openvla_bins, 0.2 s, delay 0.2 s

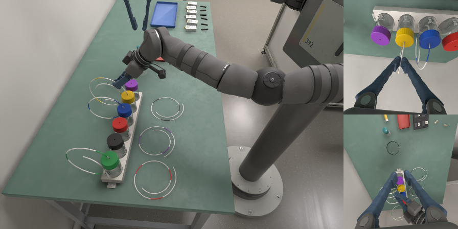R -126 -349 800, -3 64 77, 100 7 -2, 20. L -204 -118 776, -65 39 66, -19 75 -63, 1. Camera 1490, 3 -64 -77

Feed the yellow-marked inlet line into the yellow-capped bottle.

128 128 128 128 128 128 42 133 132 131 132 114 140 0
